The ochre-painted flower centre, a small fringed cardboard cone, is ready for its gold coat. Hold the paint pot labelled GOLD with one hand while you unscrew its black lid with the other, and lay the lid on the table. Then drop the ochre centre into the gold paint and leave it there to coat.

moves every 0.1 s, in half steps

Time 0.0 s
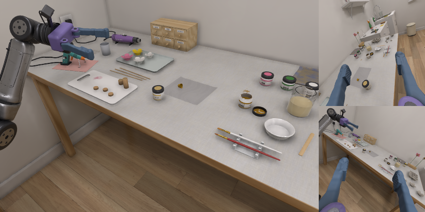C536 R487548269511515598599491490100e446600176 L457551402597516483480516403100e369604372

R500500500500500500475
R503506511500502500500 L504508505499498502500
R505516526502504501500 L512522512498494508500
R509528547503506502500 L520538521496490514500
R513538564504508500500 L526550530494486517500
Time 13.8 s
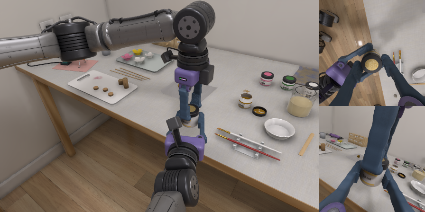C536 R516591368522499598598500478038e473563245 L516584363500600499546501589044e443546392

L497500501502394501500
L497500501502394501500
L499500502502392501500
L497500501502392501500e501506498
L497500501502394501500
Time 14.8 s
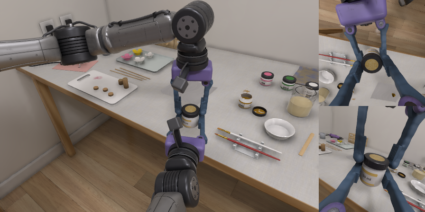C536 R516591367522500598598501478038e473563245 L516584363501600499400501504044e443548392

L497498501501398503500
L498500499501406503500
L498500499501426503500
L500498500502450501500e501498498
L500494500500474500500
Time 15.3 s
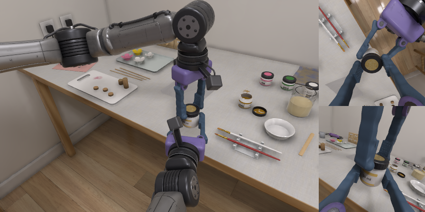C536 R516591367522500598598500478038e473563245 L516583363500600500425500434044e443549391

L500490500500492500500
L500492500
hold
hold
hold
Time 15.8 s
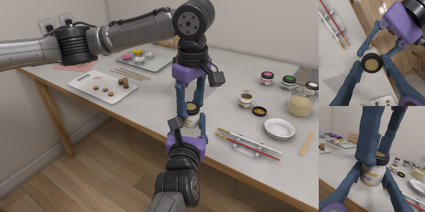C536 R516591367522500598598500478038e473563245 L515582363500600500428500431044e443548391

L495488513
L490478532
L484486558
L475500581
L470506596
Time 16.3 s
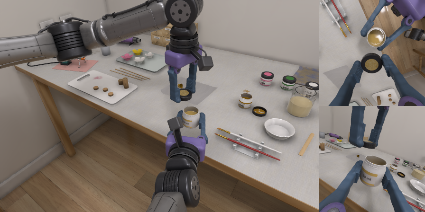C536 R516591367522500598598500478038e473563245 L511580378500600500428500431044e438547396

L470508601
L470520596e455496532
L473534589e457496528
L479560569
L487584546
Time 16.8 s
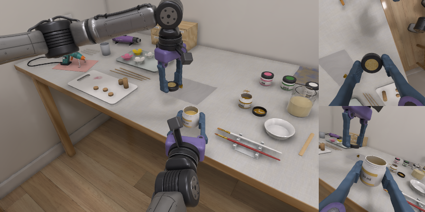C536 R516591367522500598598500478038e473563245 L504590401500600500428500431044e426548404

L494600522
L499602506
L500592500
L500576500
L498556499
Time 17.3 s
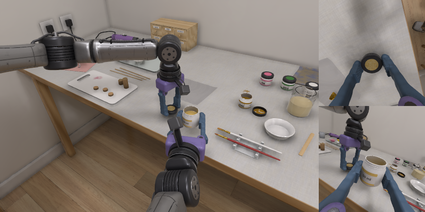C536 R516591367522500598598500478038e473563245 L504615403500600500428500431044e424557403

L499536497
L501516498
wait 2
L500502500
L500498500500500500523
hold
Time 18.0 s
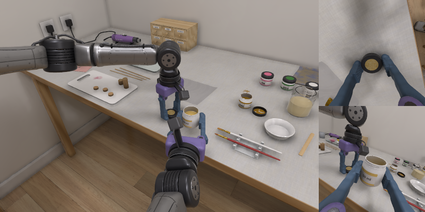C536 R516591367522500598598500478038e473563245 L504618403500600500428500431044e424559402

hold
hold
hold
hold
L500496500498500499500
L503480499494494494500
